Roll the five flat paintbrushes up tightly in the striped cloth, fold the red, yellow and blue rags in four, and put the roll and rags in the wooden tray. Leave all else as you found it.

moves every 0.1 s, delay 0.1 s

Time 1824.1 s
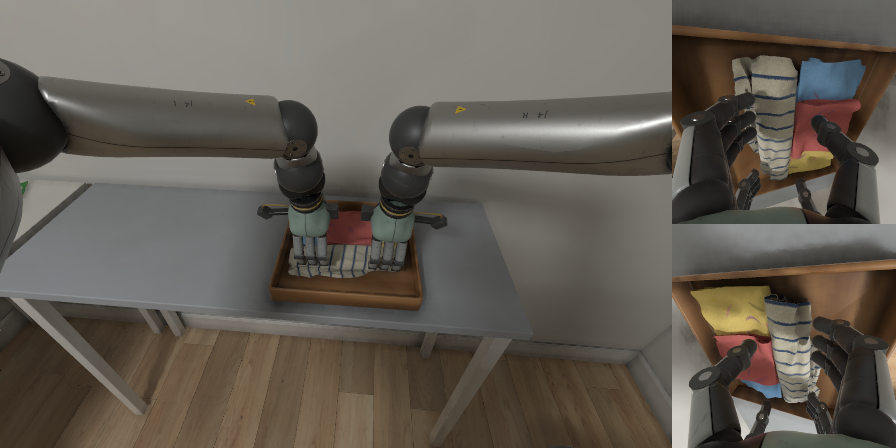C541 R526622375496596529494529404068t500457645i523542646m500543647r477542647e584528309 L492621378507596528507471596068t500543645i523457647m500457647r477458647e427529320

R502489495496500500500 L497489496496500501500
R502488495496499500500 L497488495496500501500
R503488495496500501500 L497488495496500500500
R503489494495500501500 L497489495496500500500
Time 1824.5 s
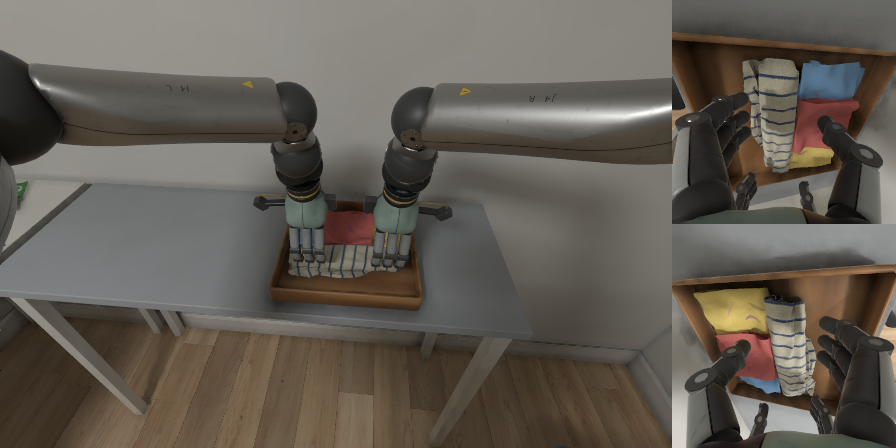C541 R527617373496597524494523403079t500451645i523547646m500547647r477548647e584526309 L491617376507597522506477597079t500549645i523453647m500452647r477452647e428527319

R503489494495500500500 L496489495496500501500
R502490495496500500500 L497490496496500501500
R502491496497500500500 L497491496496500500500
R502494496498500500500 L498493497
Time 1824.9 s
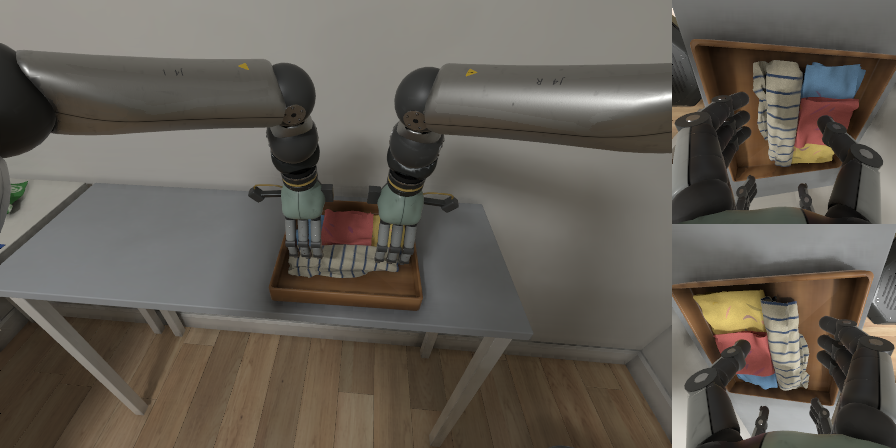C541 R528613371496598517493517402079t500451645i523547646m500547647r477548647e584524308 L489612375506598516507483598080t500550645i523453647m500452647r477452647e428525318

R501496497 L499496498499500500500
hold
L500499499
hold
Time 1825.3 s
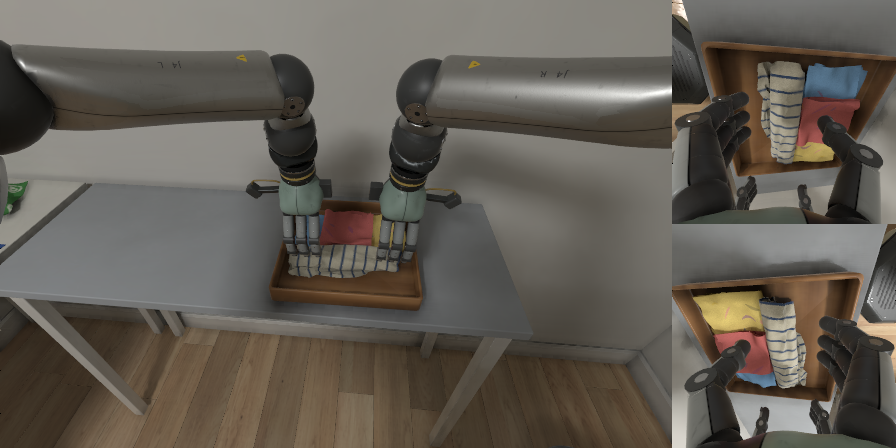C541 R528611371496599515493515401079t500451645i523547646m500547647r477548647e584523308 L489611374507599514507486599080t500550645i523453647m500452647r477452647e428524318

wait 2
R500500500499500500500t500505500i500496500m500497500r500497500 L500500499500500501500t500496500i500503500m500503500r500503500
R500502501t500506500i500495500m500495500r500495500 L499502500499500501500t500494500i500505500m500504500r500505500
R500506502498500500500i500495500 L498506501498500500500m500504500
R499508503497500500500m500496500r500496500 L498508503497500500500i500504500m500504500r500504500
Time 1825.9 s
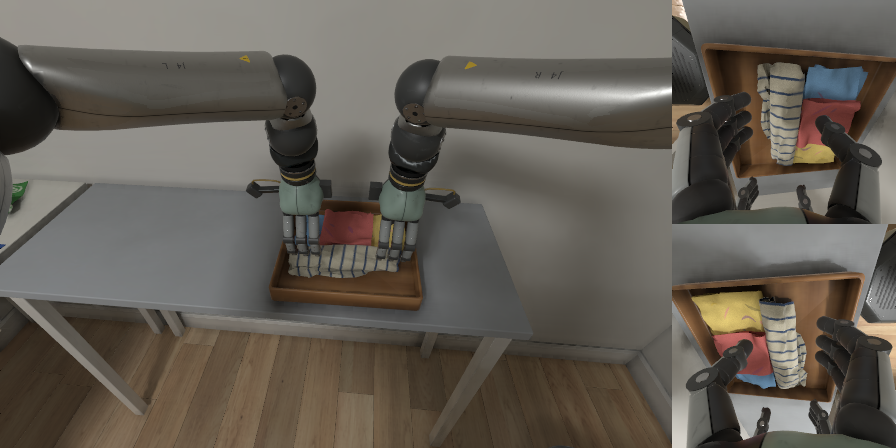C541 R528612371496599514493514401072t500454645i523544646m500544647r477545647e583523308 L488612374506599513507487599073t500546645i523456647m500455647r477455647e429524318

R498510505496500500500m500498500 L497510504497500501500
R499511506496500500500i500498500 L497511505496500501500
R499512506496500500500t500504500i500497500m500498500r500498500 L497512505496499501500t500498500i500502500r500502500
R499512506496500500500t500501500i500499500m500499500r500499500 L498511504497499501500t500500499i500501500r500501500
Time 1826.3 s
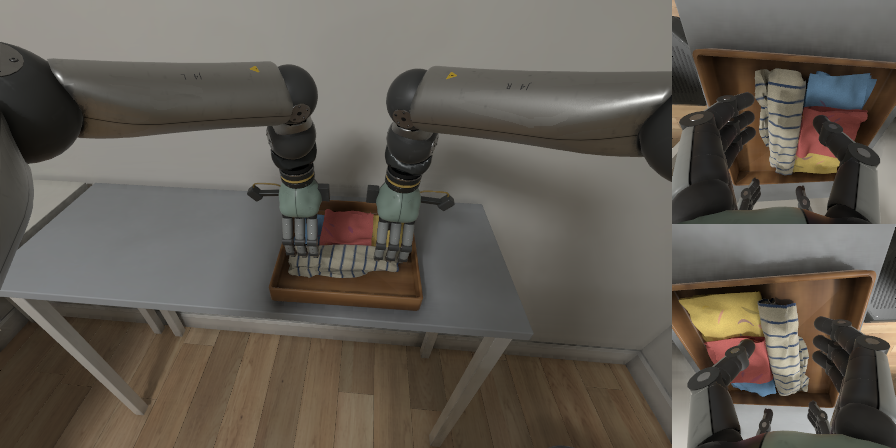C541 R528617374496600508493507400068t500456645i523542646m500542647r477542647e578527310 L487617376505600507507493600069t500544645i523458647m500458647r477458647e432527320

R499511505496500499500 L497510504497500501500t500498500i500501500m500501500r500501500
R498509504497500499500i500501500 L498509503497500501500t500500499i500499500
R499506502498500500500 L498506502498500501500
R500503501 L499503500
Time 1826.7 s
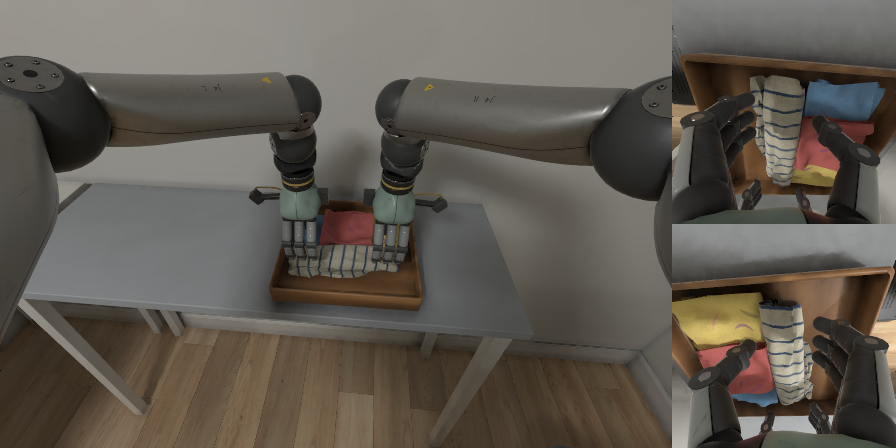C541 R527622376497600502494502400066t500457645i523541646m500541647r477541647e571531313 L486621378503600502506498600067t500543645i523459647m500458647r477459647e436530321

hold
L500499499500500500500t500500501
hold
hold
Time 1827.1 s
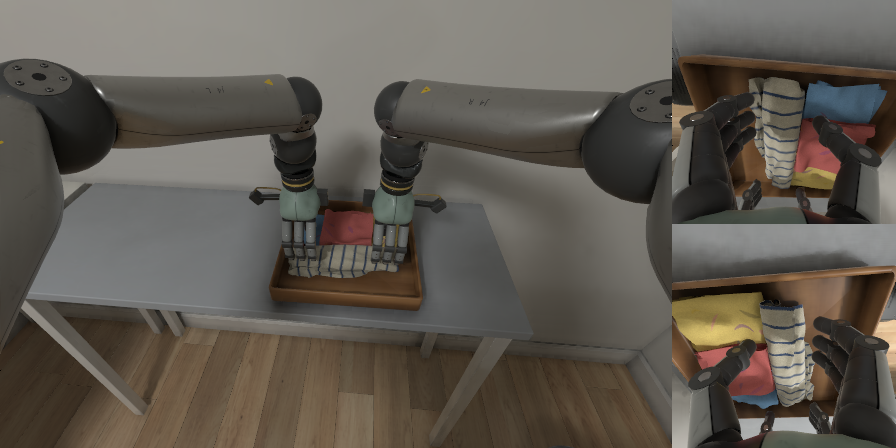C541 R527622376497600502494501400066t500457645i523541646m500541647r477541647e569532313 L486622379503600501506498600067t500543645i523458647m500458647r477459647e437531322

hold
R500500498 L500500499
R500501498 L500501499
R500502498 L500502498
R501503499 L500503498
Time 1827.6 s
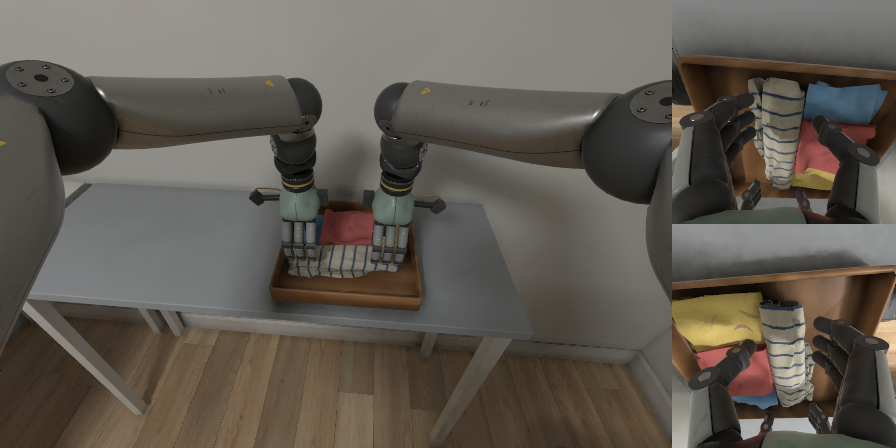C541 R527623376497600502494501400066t500457645i523541646m500541647r477541647e570532313 L486622379503600501506498600067t500543645i523458647m500458647r477459647e437531322

R501504499 L501504499
R500504498 L501504499e505502501
R500505498 L500504498e504502501
R500505498 L500504498e503503501
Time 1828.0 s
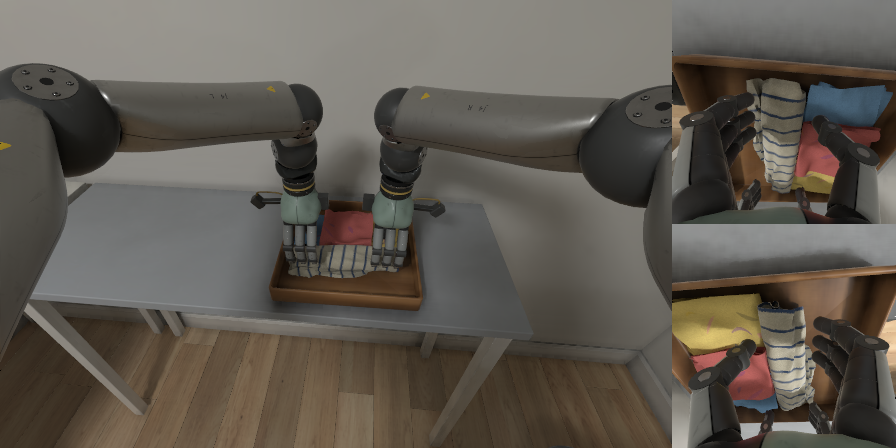C541 R527625376497600502494501400066t500457645i523541646m500541647r477541647e570533313 L486624379503600501506498600067t500543645i523458647m500458647r477459647e438532322

R500505499 L500505498
R500504499 L500505499
R500505498 L500505499
R501505498 L500505499
